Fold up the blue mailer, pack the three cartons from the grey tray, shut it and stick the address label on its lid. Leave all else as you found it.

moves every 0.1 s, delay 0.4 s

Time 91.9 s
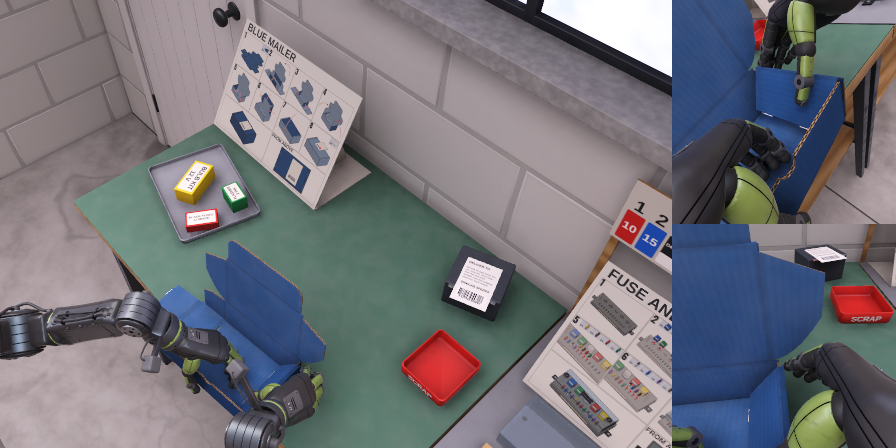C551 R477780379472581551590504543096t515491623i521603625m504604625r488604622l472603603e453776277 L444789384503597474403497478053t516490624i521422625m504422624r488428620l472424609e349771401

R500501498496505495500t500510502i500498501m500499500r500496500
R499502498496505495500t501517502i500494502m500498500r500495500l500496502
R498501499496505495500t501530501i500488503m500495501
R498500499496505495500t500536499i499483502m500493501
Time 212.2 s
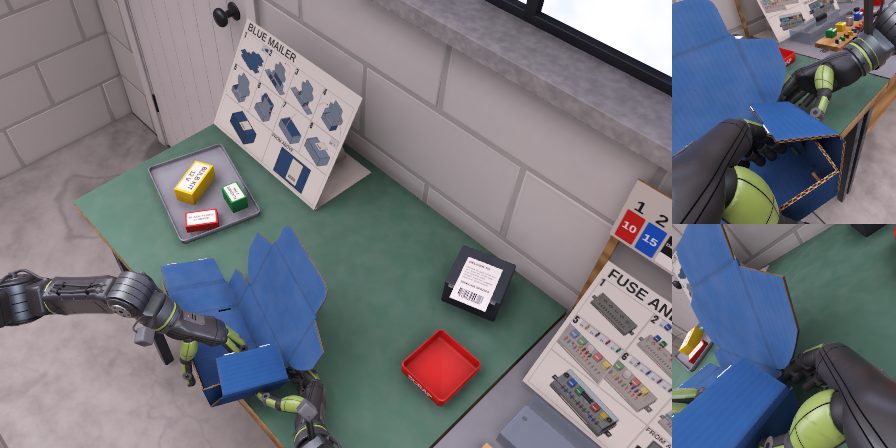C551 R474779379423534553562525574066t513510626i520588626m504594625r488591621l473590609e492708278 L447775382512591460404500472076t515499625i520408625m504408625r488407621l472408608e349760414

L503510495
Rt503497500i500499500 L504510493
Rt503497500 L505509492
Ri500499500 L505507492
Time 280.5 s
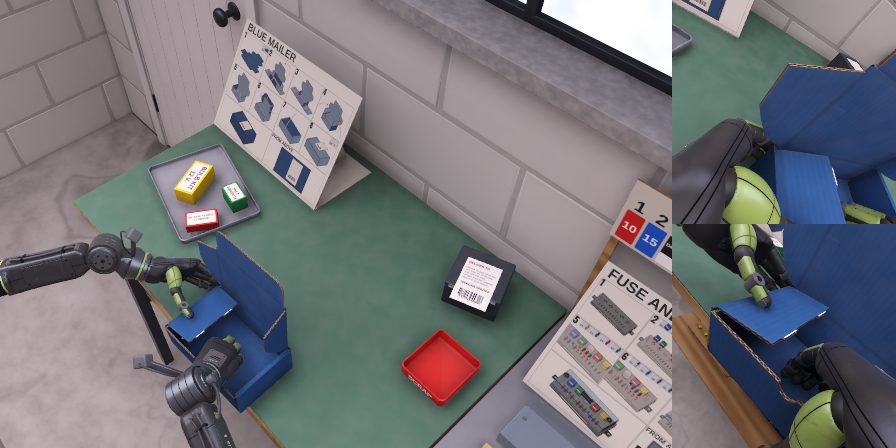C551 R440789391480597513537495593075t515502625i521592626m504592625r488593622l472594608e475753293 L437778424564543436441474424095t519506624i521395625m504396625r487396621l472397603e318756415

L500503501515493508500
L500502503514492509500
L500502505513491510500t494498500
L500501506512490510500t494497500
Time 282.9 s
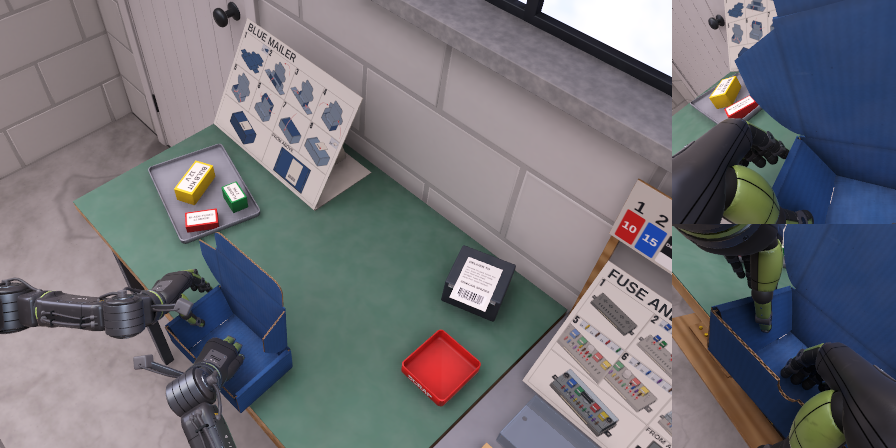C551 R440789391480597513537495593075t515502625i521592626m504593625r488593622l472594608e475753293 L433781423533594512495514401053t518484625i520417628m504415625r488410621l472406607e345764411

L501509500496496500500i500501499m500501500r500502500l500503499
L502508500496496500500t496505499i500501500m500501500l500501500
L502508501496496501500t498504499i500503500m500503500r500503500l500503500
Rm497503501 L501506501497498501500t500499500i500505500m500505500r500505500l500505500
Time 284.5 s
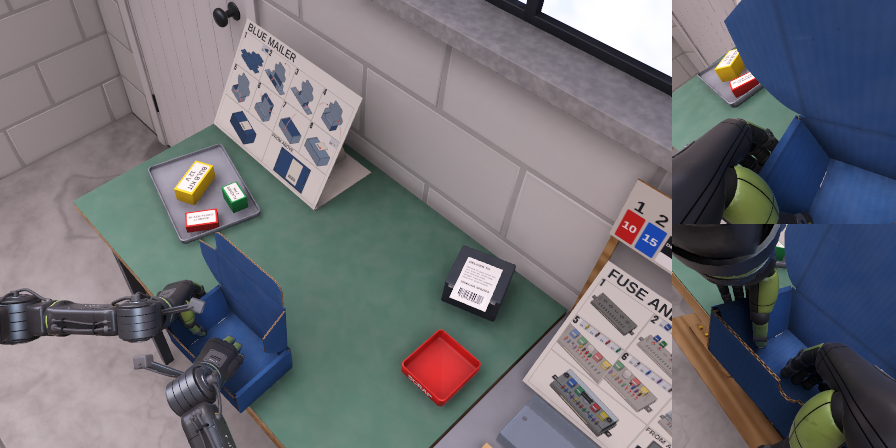C551 R440789391480597513536495593075t515502625i521592626m504592625r487593622l472594608e475753293 L432788422529595507507505400047t517491625i521424625m504435625r488433621l472433609e348767407

Lm500505500r500504500l501505500e500497504
L500498500m500505500r500504500l501506500
Lt499491500i500502500m500501500r500499500l500499500
Rr500498500 Lt500473496i500511498m500504497l500493500
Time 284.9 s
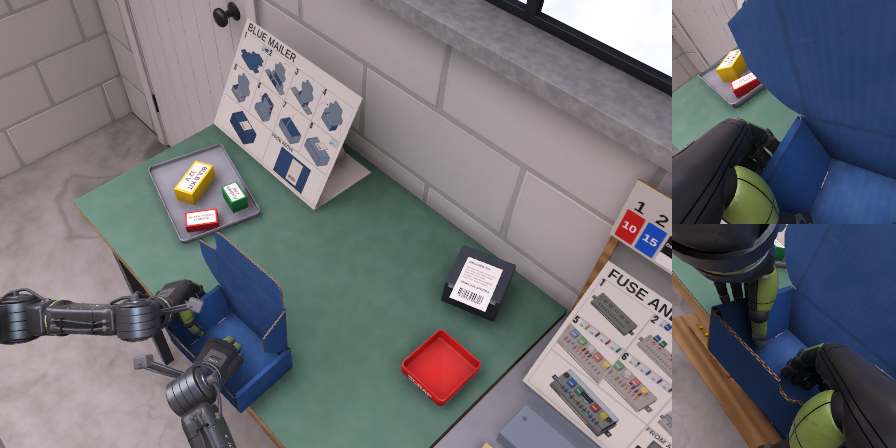C551 R440789391480597513536495593075t515502625i521592626m504592625r487593622l472594608e475753293 L432787422529595507507505400045t517492625i521424625m504441625r488438621l472439609e348767407

Lt501461491i499517496m501507495
Lt500475495i500511498
Lt499480495i500513497m501515494r500505500l500504500
Rr500499500 Lt498475493i500515497m501518493
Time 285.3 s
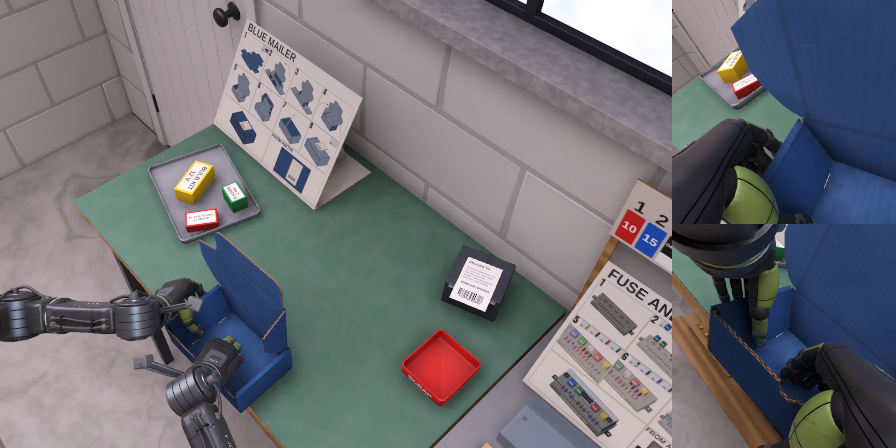C551 R440789391480597513536495593075t515502625i521592626m504592625r487593621l472594608e475753293 L432786422529595507507505400042t516492625i521424625m504445626r488442621l473445609e348766408

Rm498503503 L501498501t499469490i500517495m501519492
Rr500500501 L501496500t499464487i500518494m502517491
L501495500t499460484i500520493
Rr500501500 Lt499462485m503517490
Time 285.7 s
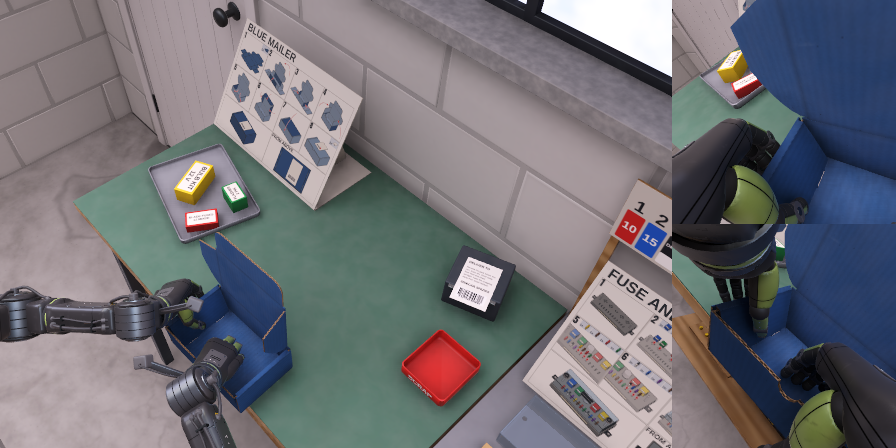C551 R440789391480597513536495593075t515502625i521592626m504592625r487592621l472594608e475753293 L432786421529595507507505400025t519478624i521431624m504444625r488440621l472438609e348766408

Rm498503502 Lt498464485i499524492m502522488r500506500l500506500
Lt499473488i499523492m502521488r500507500l500507500
Li499523492
Lt498472486m502520487
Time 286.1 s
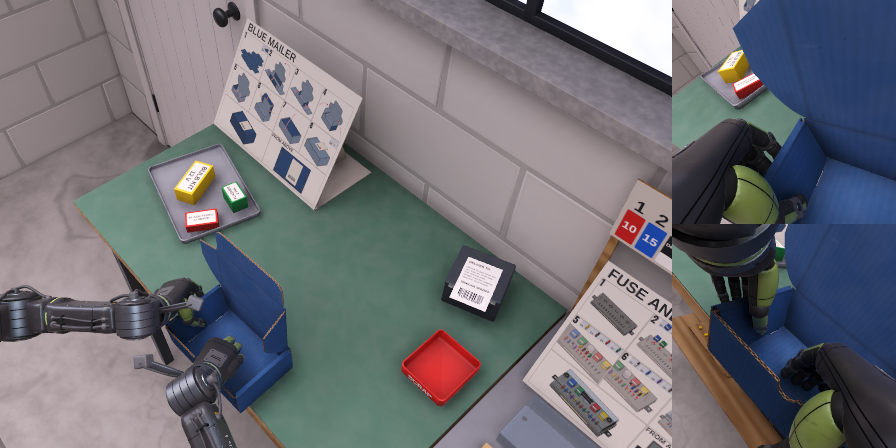C551 R440789391480597513537495593075t515502625i521592626m504592625r488592622l472594608e475753293 L432786422529596507508505400019t519475623i521434624m503448626r488445621l472442609e348766408

hold
L502500497
L502503497
Rm499504502 L502506497
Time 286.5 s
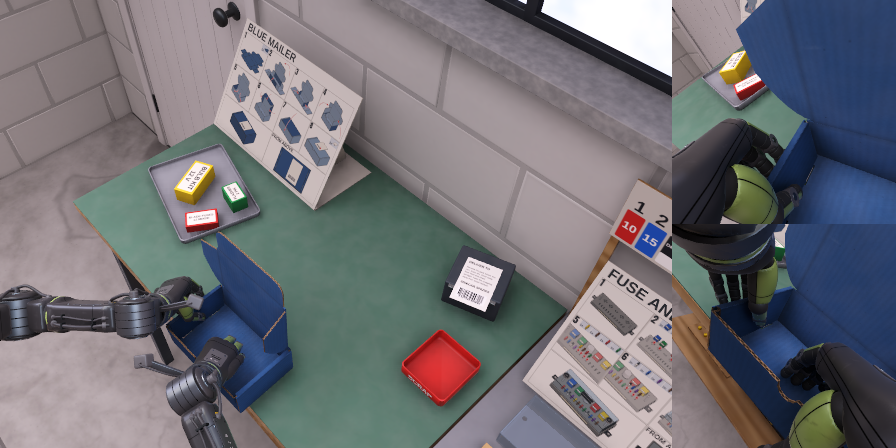C551 R440789391480597513537495593075t515502625i521592626m504592626r487592622l472594608e475753293 L431785422529596508508505400005t520465622i523438625m504452626r488451621l472449609e348766408

L502510497
Lt495471486i497522490
Lt497475489i497519492m502515491
L503506497t497489496i498508497m501507496
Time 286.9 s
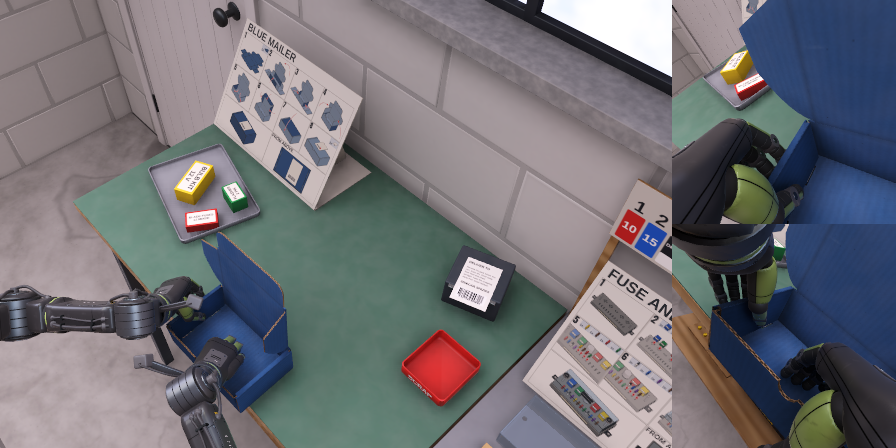C551 R440789391480597513537495593075t515502625i521592626m504593625r487592622l472594608e475753293 L431785423529595508509506401005t520465622i523439625m504453625r488452621l472449609e348766408

Rm499501501 L504502497t499500500i499499500m500498500r500499500l500499500
L503501497t499503500i500497500m500496500r500497500l500497500
Lt499505500i501495500m499495500r500495500l500495500
Rm499501502 Lt496510501i500492500m500484500r500486500l500484500
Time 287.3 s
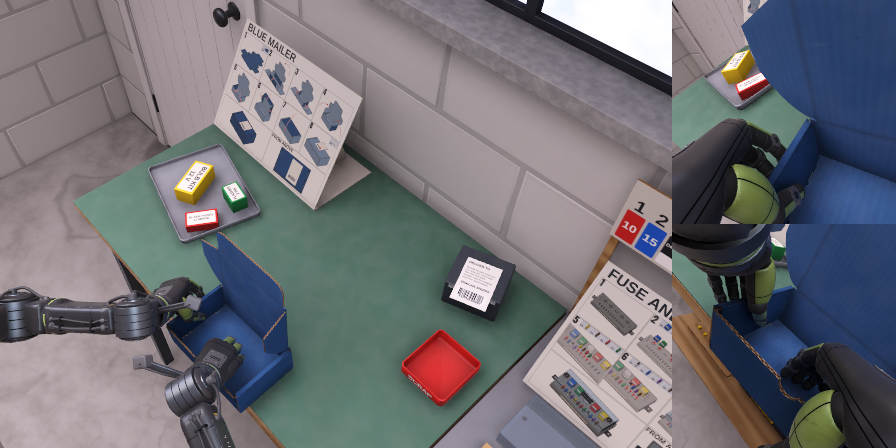C551 R440789390480597513537495593076t515502625i521592626m504594625r487592622l472594608e475753293 L431786423530595509509506401004t522465622i525439625m504454625r488452621l472449609e348766408

Lt495510502i499491500m500483500l500488500
Lt495503502i498493500m500485500l500491500
Li497496500m500494500r500493500l500494500
Rm498500502 L500500500i498503500
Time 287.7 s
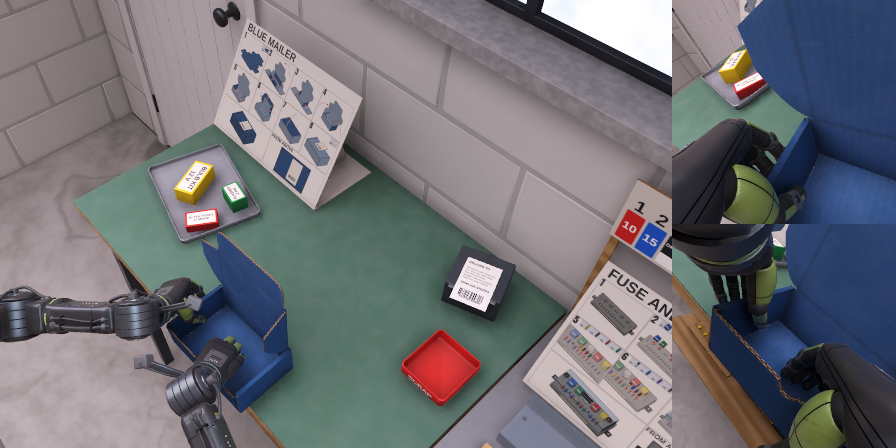C551 R440789391480597513537495593076t515502625i521592626m504593625r488592621l472594608e475753293 L431786422529595507508505400013t521469622i524434625m504449625r488448621l472446609e348766408

Li499507500
Rr499501501 Lt499499500
L499499501
hold
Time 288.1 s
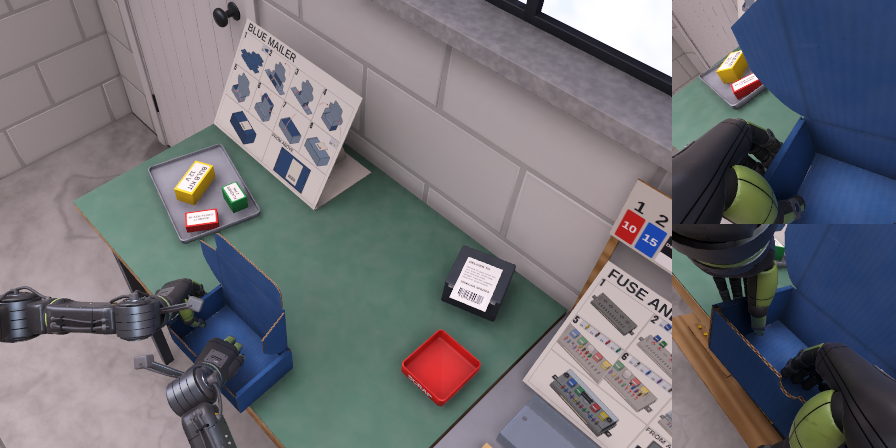C551 R441789391480597513537495593076t515502625i521592626m504593625r488592621l472594608e475753293 L432786422529595507507505400030t516474624i521426625m504432625r488435621l472433609e348766408

Rm498500502 Li500502500
hold
Rr499502500 L500500500i500501500
Rm498499502 L500492500499501499500
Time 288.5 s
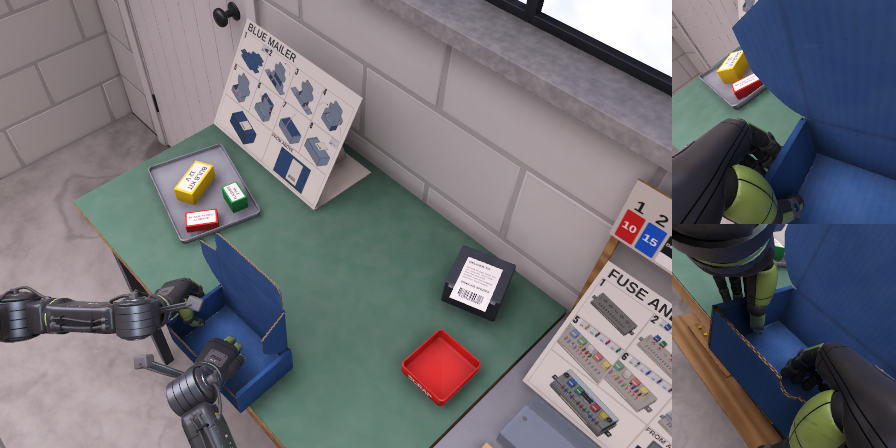C551 R440789391480597513537495593076t515502625i521592626m504593625r488592622l472594608e475753293 L432786422529595507507505400026t515473624i521432625m504433625r488433621l472431609e348766408

L499474500498504496500
L499459501498507494500i501500500e497488513
L499458500497510492500e493487514
L499466498495513490500
L499479495494517487500
L499489492493520484500
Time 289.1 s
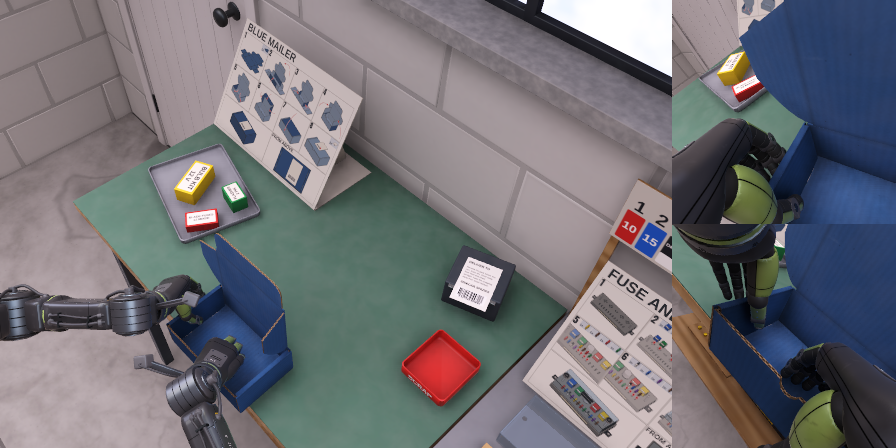C551 R440789391480597513537495593075t515502625i521592626m504593625r487592622l472594608e475753293 L431781422532595505505503400025t515473624i521433625m504433625r488433621l472431609e347765409

L500494491492522482500
L501495490491523481500i499500500
Rr500500499 L501495489491523482500
L501494488491522482500
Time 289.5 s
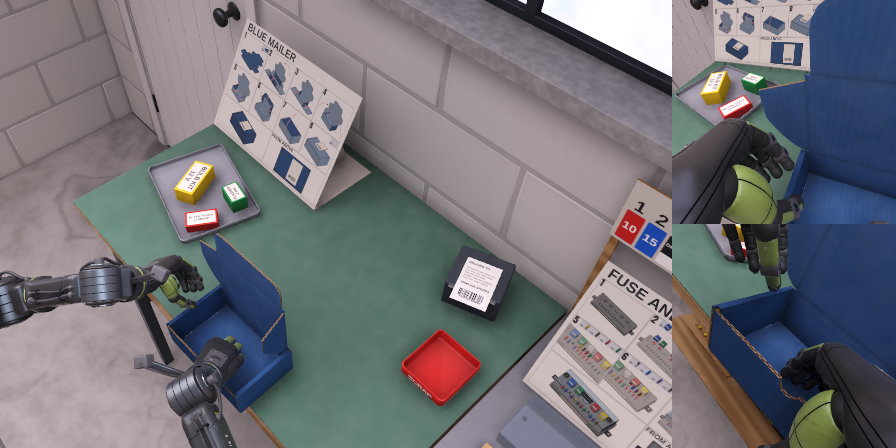C551 R440789391480597513537495593075t515502625i521592626m504592625r487593622l472594608e475753293 L432767421546589491486497401025t515473624i522433625m504433625r488433621l472431609e341762413

L502494488491522482500
L502498490492519483500
Rm499499502r501499501 L502509495495512488500
L502519498497506494500
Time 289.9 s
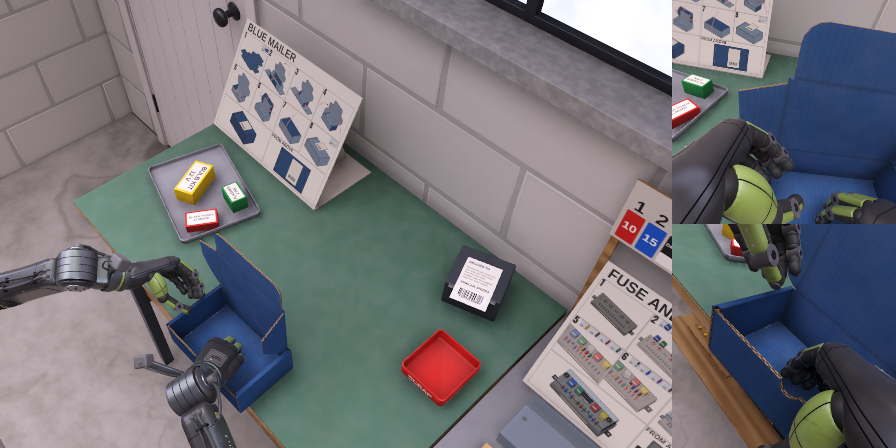C551 R440789391480597513537495593075t515502625i521592626m504592625r487593622l472594608e475753293 L432764415560571463453494412025t515473624i521433625m504433625r488433621l472431609e322761412

L502523498
L502522499
L501522500
L500523499
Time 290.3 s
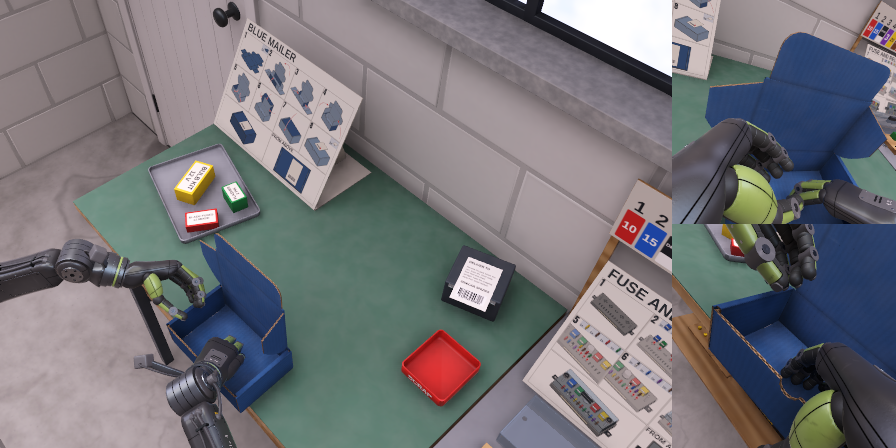C551 R440789391480597513537495593075t515502625i521592626m504592625r487593621l472594608e475753293 L433763411562552441431499428025t515473624i521433625m504433625r488433621l472431609e313758411

L501519498
Ll487496502
Rm499498501 L502514498l484496502
Rm499497501 Ll482495502
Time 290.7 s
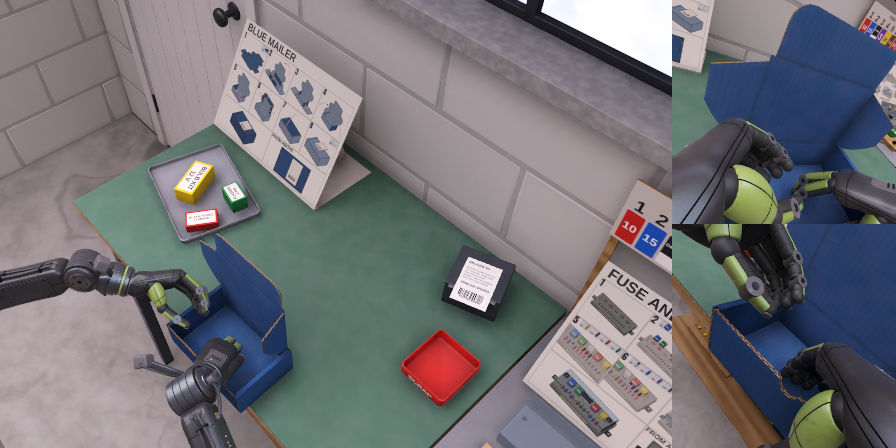C551 R440789391480597513537495593075t515502625i521592626m504593625r488592622l472594608e475753293 L433769410562550440430501429025t515473624i521433625m504433625r488433621l478432609e312760409

Ll480495502
Rr499500500 L502514497l477494502
L502516498r500502500l476494502
Rm499496502 L501518498l475494502
Ll473494502
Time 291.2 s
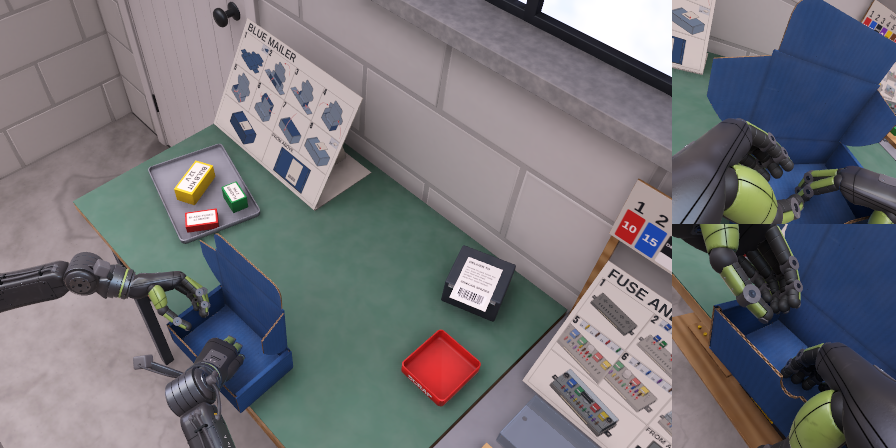C551 R440789391480597513537495593076t515502625i521592626m504594625r488592622l472594608e475753293 L433772411563551441430504429025t515473624i521433625m504433625r488431622l486433607e312760409

Rm499495502 Ll471492502
Ll469492501
Rm499494502 Ll470491501
L501512497l472490501
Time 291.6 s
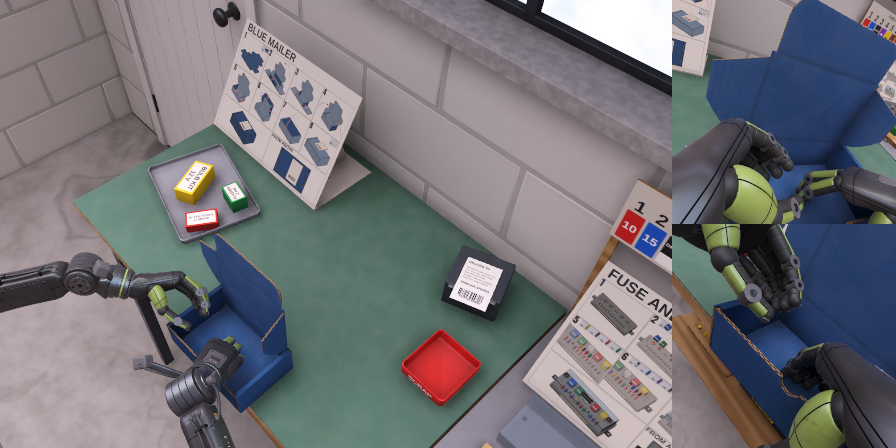C551 R440789390480597513537495593076t515502625i521592626m504594625r488593622l472594608e475753293 L433771411563552442430505429025t515473624i521433625m504433625r488430622l485432607e312760409

L501494497l474489502
Rm499493502 L501483498l476489502
Rm499494501 L501487500
Ll493493499
Ll497495499
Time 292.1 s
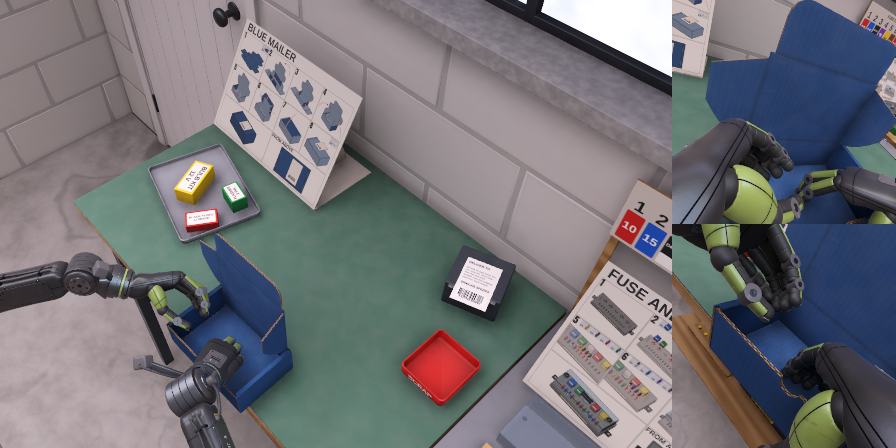C551 R440789390480597513537495593076t515502625i521592626m504594625r487593622l472594608e475753293 L433771411563552442430505429025t515473624i521433625m504433625r487429622l484431607e312760409

L500500501l497499500
L500494502500501500500t500511500i500490500m500490500r500490500l501495499
L499479503501501500500t500516500i500484500m500484500r500484500l505490498
L497469506503502497500t500515500m500486500r500487500l507492499
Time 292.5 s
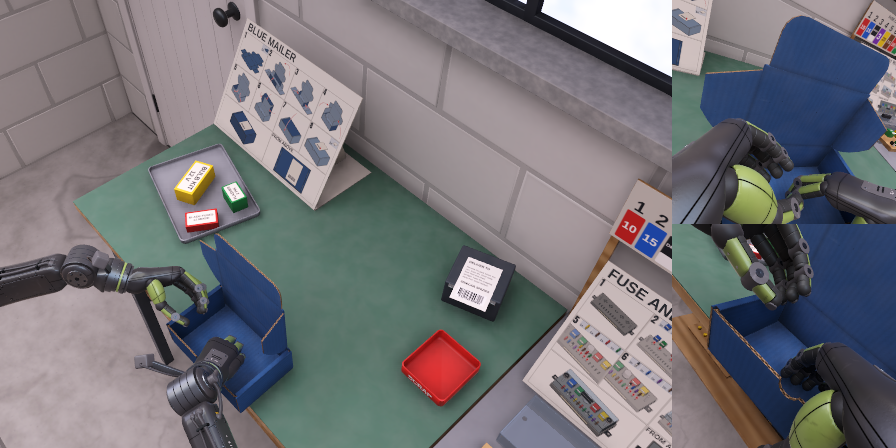C551 R441789391480597513537495593075t515502625i521592626m504592625r487592622l472594608e475753293 L433766410561551439429500429025t515473624i521433625m504433625r488432622l464422610e313759410

Rm498496502r500501500 L492472514508506492500r500492500l506498500
L487482523512509488500
L485487529515510485500l502503501e491499496
L485490531516510483500e502518486
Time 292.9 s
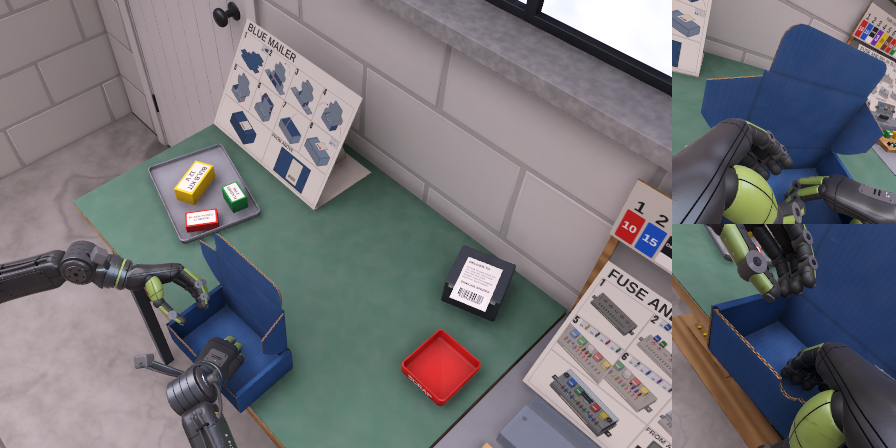C551 R441789391480597513537495593075t515502625i521592626m504592625r487592622l472594608e475753293 L433764410561550439429500430034t515477624i521428625m504428625r488428622l464418609e313757412

L484490532517511483500e512524485
Rm499497502 L488488531517511483500e521520492
L502483526515510485500
L516480521513509487500
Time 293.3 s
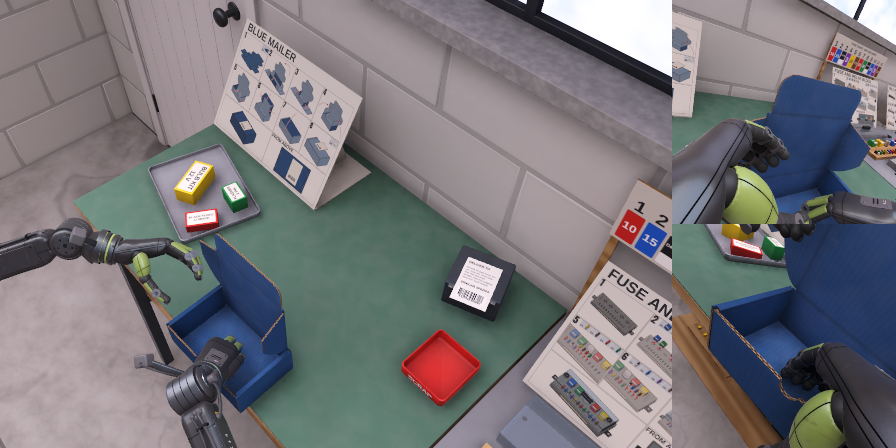C551 R441789391480597513537495593075t515502625i521592626m504592625r487592621l472594608e475753293 L428753420562550440423523440057t515489624i521417625m504417625r488417622l472414609e309753413

L522479520512508488500
L522480518512507488500
L522483512511506489500
Rm498498502 L524487503508505492500
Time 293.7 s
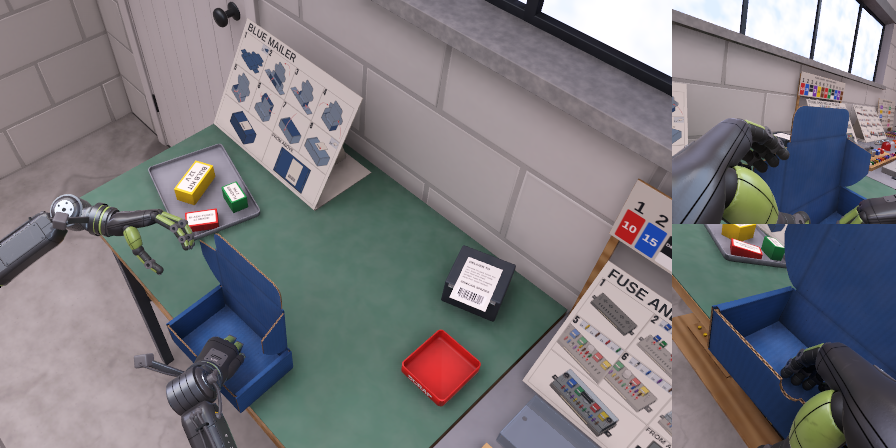C551 R440789391480597513537495593075t515502625i521592626m504592625r487593621l472594608e475753293 L424748433565549441425553461058t515490624i521417625m504417625r488416622l472415609e317761410

L526493490504503496500
L527498480
L527500474
L524500476503500498500
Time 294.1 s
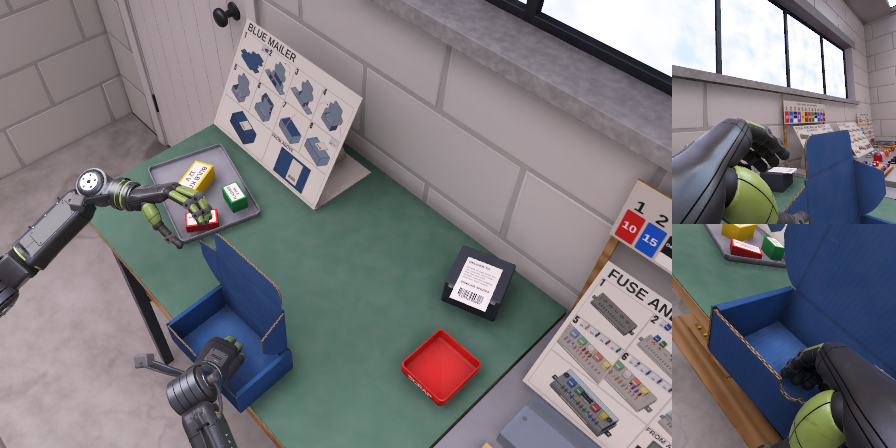C551 R441789391480597513537495593075t515502625i521592626m504591625r487593621l472594608e475753293 L433740440567547442432571480058t515490624i521417625m504417625r488416622l472415609e336759416

L515499486510503492500
Rm498499503 L505498495516506487500
Rr500499500 L499499498518505484500
L497501497518503483500e506504494
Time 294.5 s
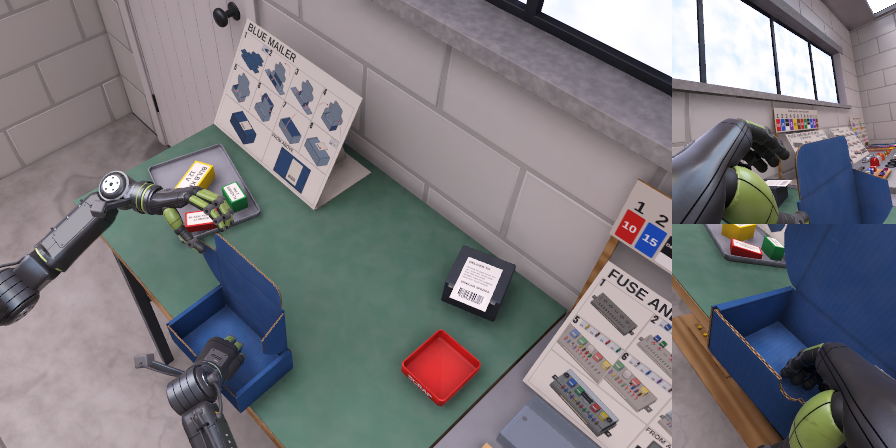C551 R441789391480597513537495593075t515502625i521592626m504591625r487593621l472594608e475753293 L445738433566547442434574484058t515490624i521417625m504417625r488416622l472415609e345760415

L494503495517500482500
L493505494517499482500
Rm498500502 L493507494519500484500t497500500i501502500
L495508494521501487500t495501500
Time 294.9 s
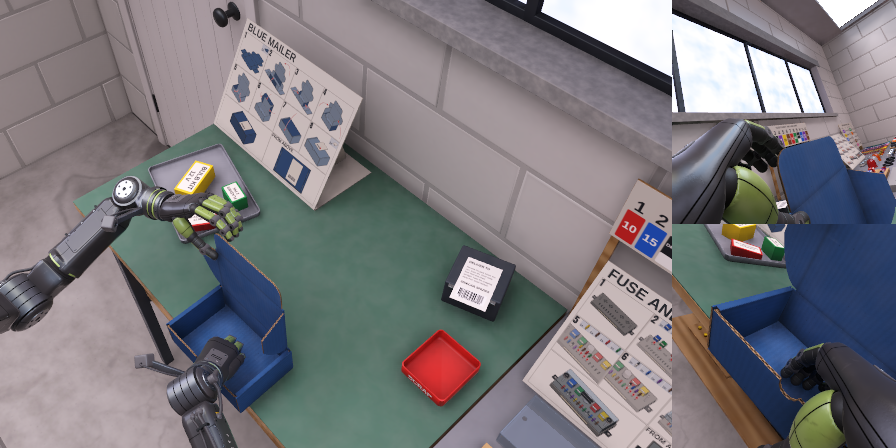C551 R441789391480597513537495593075t515502625i521592626m504591625r487593621l472594608e475753293 L449738430571547447447585504058t515490624i521417625m504417625r488416622l472415609e351761412

L497509494522502490500t493502500i502505500
Rm499499501 L498510494524503494500t491504500
L500511494525504499500t490506500i502507501
L502510493525503503500t490507500i502507501
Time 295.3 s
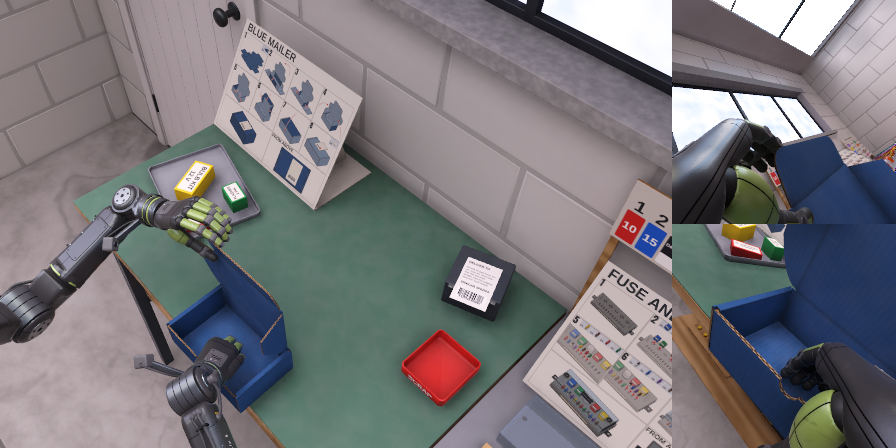C551 R441789391480597513537495593075t515502625i521592626m504592626r487592621l472594608e475753293 L447739428581540457467591524058t519488624i520414625m504417625r488416622l472415609e352765408

L503509493525502506500
Rr500501500 L503509494525500508500t492509499i502505500
L504509494524498509500t494509499
L505509494524495510500t495509499e489489512
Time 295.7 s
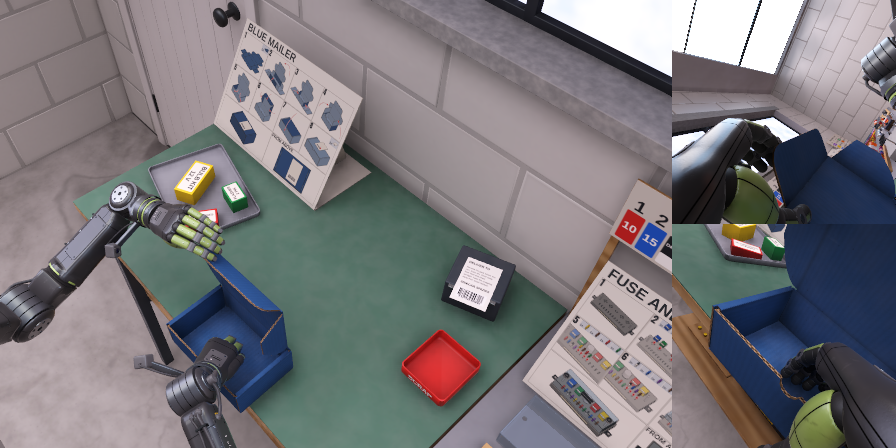C551 R440789391480597513537495593075t515502625i521592626m504593625r487592621l472594608e475753293 L445742425584543469480580557053t518484624i520415625m504417625r488416622l472415609e352764410

L505509495523491511500t497508500i502500500
Rm498498502 L505510496521489510500t498507500
L505510497520487508500t500504500i501499500
L505510498517486506500t502503500i501499500
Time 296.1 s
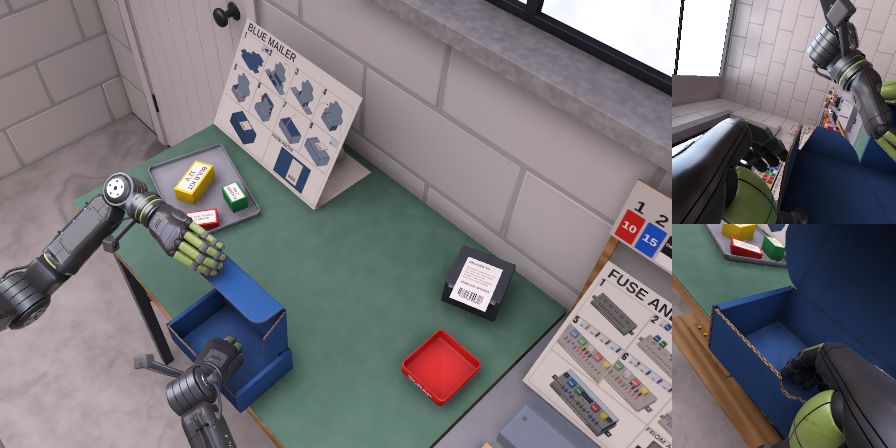C551 R440789391480597513537495593075t515502625i521592626m504593625r487592621l472594608e475753293 L445745423579559486474553581054t512487624i521420625m504417625r488416622l472415609e349760414

L503506499510491503500t503500500i500499500
L500502500501499500500t504491500i499501500m500502500
L495496501489509497500t503485500i499505500m500503500
Rr500501501 L491492502480515494500t502497500i499498500m500499500
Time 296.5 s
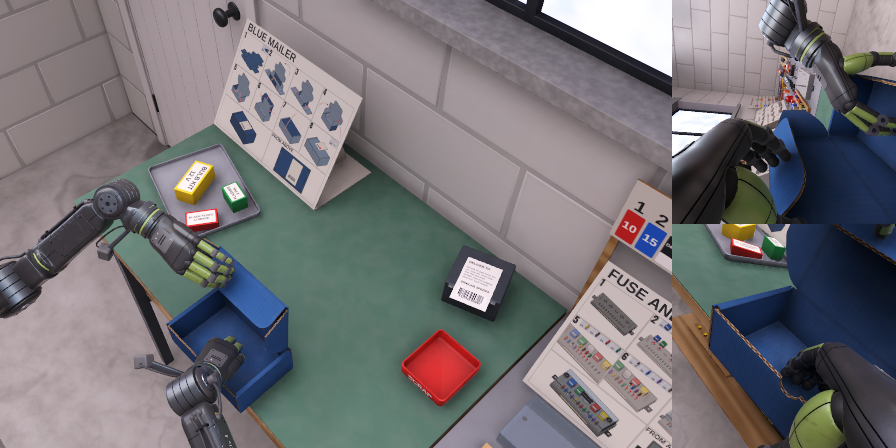C551 R441789391480597513537495593075t515502625i521592626m504593625r488592621l472594608e475753293 L447748423570569518456521587060t510493624i522420625m504417625r488416622l472415609e345757418

L487489504475515491500i500497500m500498500
L485489508473511489500m500498500
Rr500501500 L482489512472506489500
L480488515471503490500
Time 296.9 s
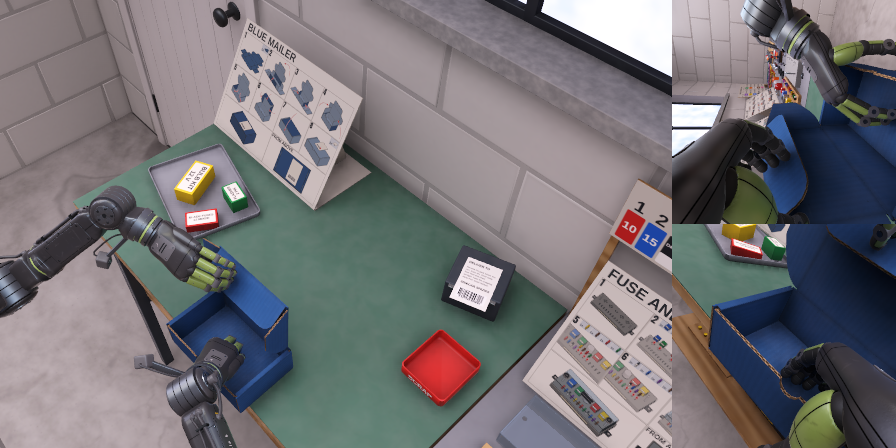C551 R440789391480597513537495593075t515502625i521592626m504593625r488593621l472594608e475753293 L447749423568569525452516586057t514490624i521419625m504418625r488416622l472415609e344757418

L479488517471500491500
L481490517474498493500i500501500
L489494510485498496500
L497497503495499499500
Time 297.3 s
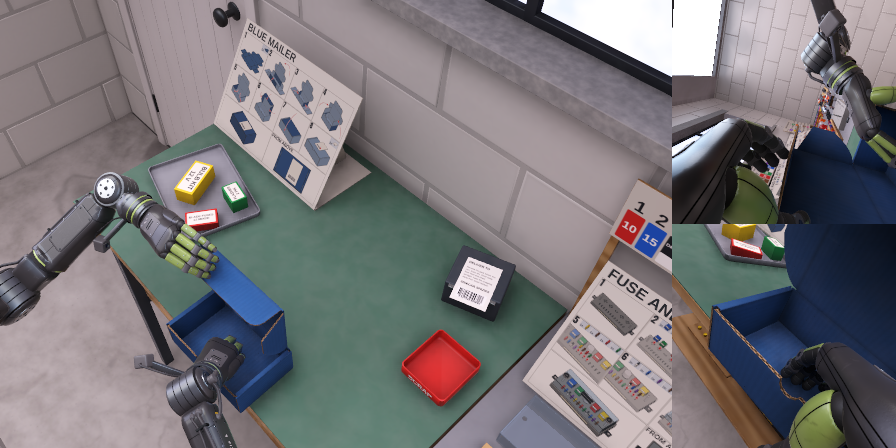C551 R441789391480597513537495593075t515502625i521592626m504592625r488592622l472594608e475753293 L440744424580557483475558578058t515489624i521416625m504417625r488416622l472415609e344760415

hold
L501500499
hold
hold
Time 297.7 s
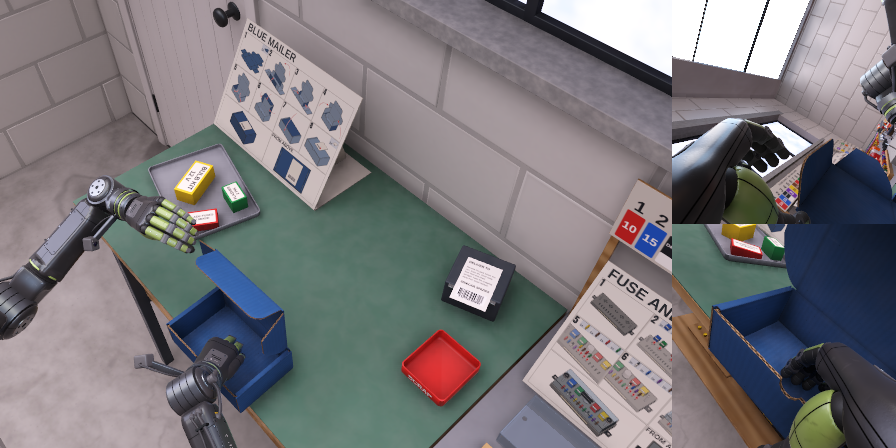C551 R440789391480597513537495593075t515502625i521592626m504592625r488593622l472594608e475753293 L433739430586539467483584552058t515489624i521417625m504417625r488416622l472415609e343765410

L501500498
hold
Rm499499502
hold
hold
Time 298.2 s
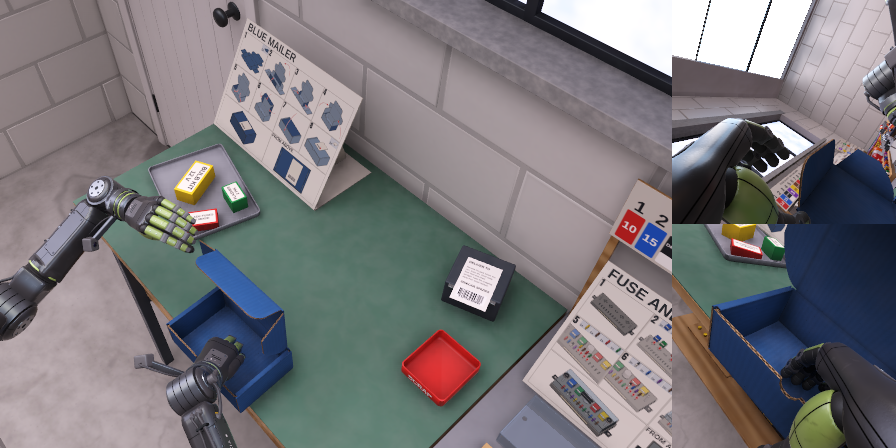C551 R441789391480597513537495593075t515502625i521592626m504592625r488593622l472594608e475753293 L433739430586539467482584552058t515490624i521417625m504417625r488416622l472415609e342765410

L497502504491497506500t500491500i500508500m500508500r500508500l500508500
Rr499501499 L494504509483493513500t500487500i500512500m500512500r500512500l500512500
L492505511480492515500i500512500m500512500r500512500l500511500
L492506511479491515500t501491499i500505500m500502500r500505500l500505500
Rr500499500 L492506511479491515500t500499500i500503500m500503500r500503500l500502500
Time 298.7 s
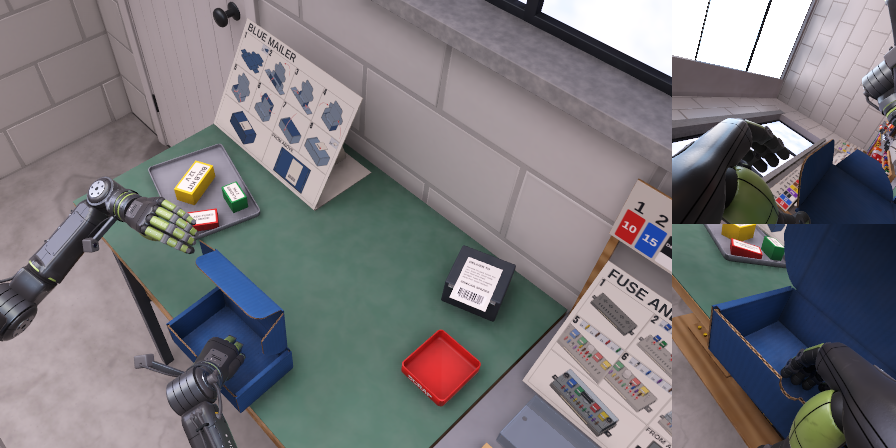C551 R441789391480597513537495593075t515502625i521592626m504592625r488593622l472594608e475753293 L433740429586539467482584552058t515490624i521417625m504417625r488416622l472415609e342765410

L493506511479492515500t501492498i500506499m500503499
L493506511479492515500t502479494i499513497m500508498
Rm498499502 L493507510479491516500t500496500i500503500m500501500
L493507511480491516500t499507502i500495501
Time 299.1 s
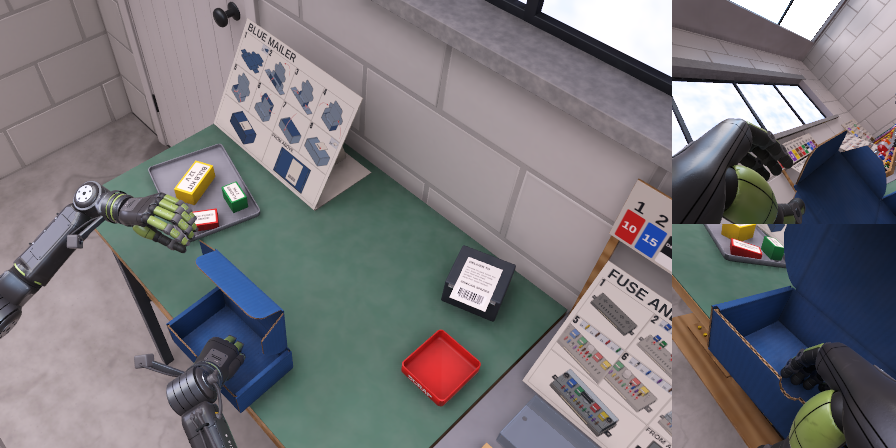C551 R441789391480597513537495593075t515502625i521592626m504592625r487593621l472594608e475753293 L429742434581546464460589524033t515477624i521429625m504429625r488429622l472426609e335766409

L494507511479492515500e477486508
L499512511478491516500e481485509
L505518510477491517500e487486508
L508521509477490517500
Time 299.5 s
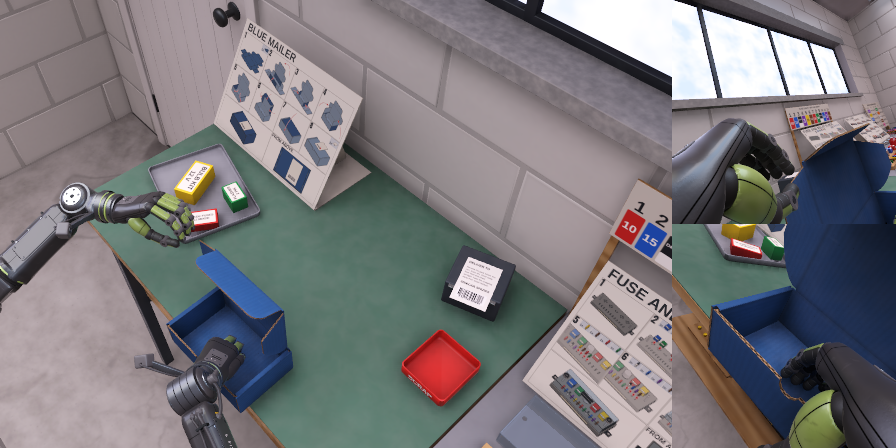C551 R441789391480597513537495593075t515502625i521592626m504592625r487592621l472594608e475753293 L426746439575552459440579490012t517463621i520438624m504433624r488430622l473427609e325764410

L508521509477490517500
Rm498500503 L507521509477490518500
L508521509477490517500
L509519504480492515500
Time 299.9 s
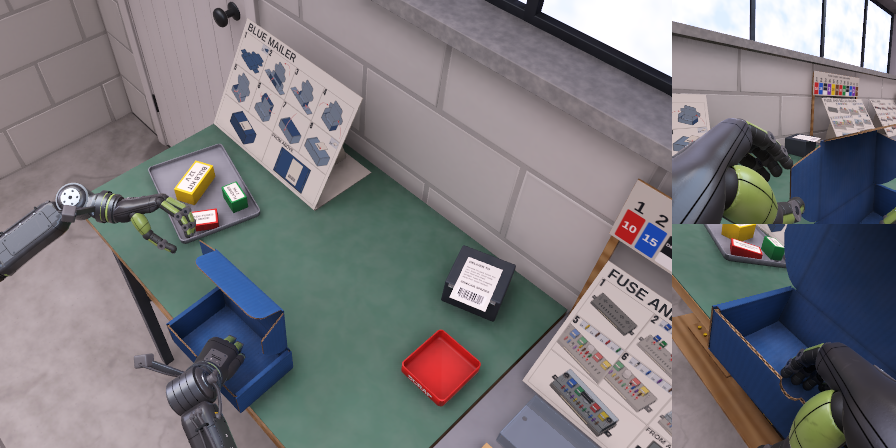C551 R441789391480597513537495593075t515502625i521592626m504592625r487592621l472594608e475753293 L425753444567554450426551456031t515476624i521430625m504431625r488430622l473427609e318758413

Rm499500502 L512515496484494512500
L516507484491496507500
L516502474
L502499470
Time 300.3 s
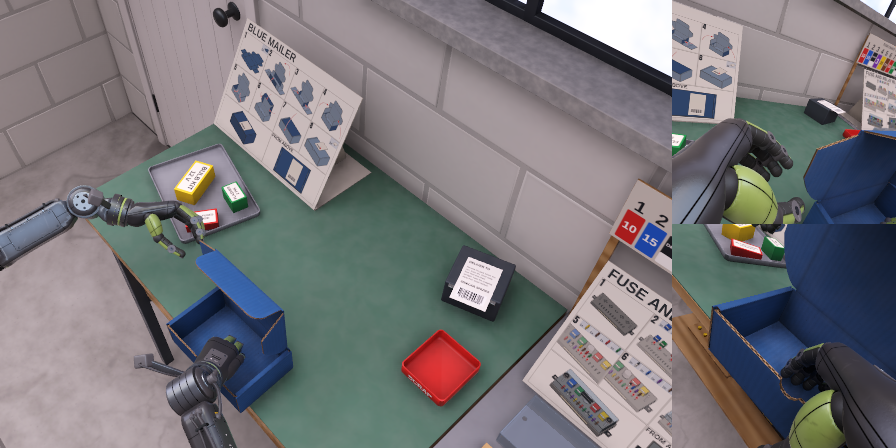C551 R440789391480597513537495593075t515502625i521592626m504592626r487592621l472594608e475753293 L427762447562551441426513434031t515476624i521430625m504431625r488430622l473427609e317752418

L487499470
Rm498501502 L486499469
L495498466500499500500
L507498466499494500500i500503500
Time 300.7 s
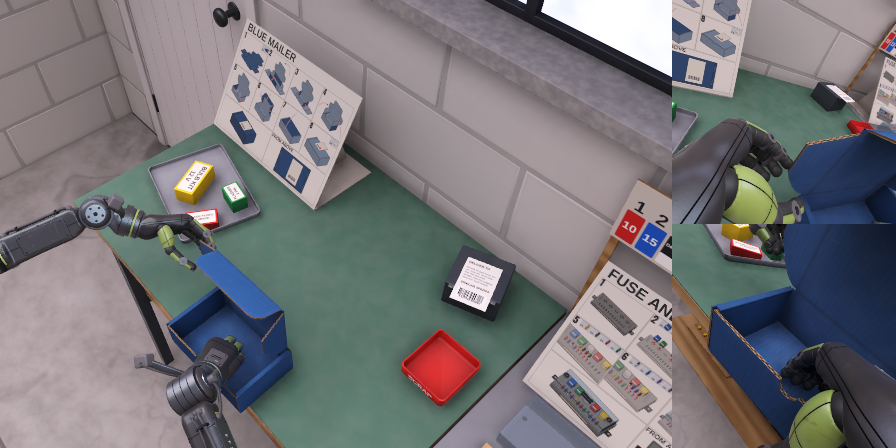C551 R441789391480597513537495593075t515502625i521592626m504592625r487592621l472594608e475753293 L433765440561550438429499430031t515476624i521430625m504431625r488430622l473427609e319751419

L516497469499489500500
Rm499502502 L521497475500486500500i501504500
L523496482500484500500
L522497490500482499500
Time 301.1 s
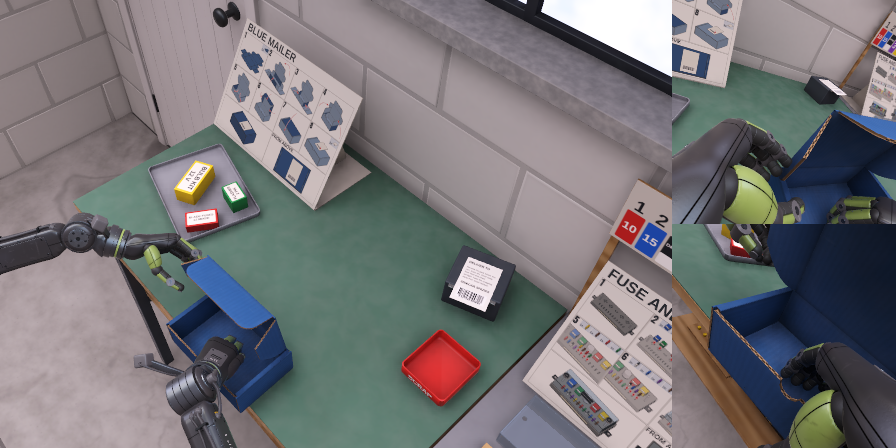C551 R440789391480597513537495593075t515502625i521592626m504591625r487592621l472594608e475753293 L428765429562550439430500429032t515476624i520428626m504430625r488430622l473427609e310749417

L520499495500481499500
L519500499500481500500
L519501501500481500500i500498500
L519502502500482500500
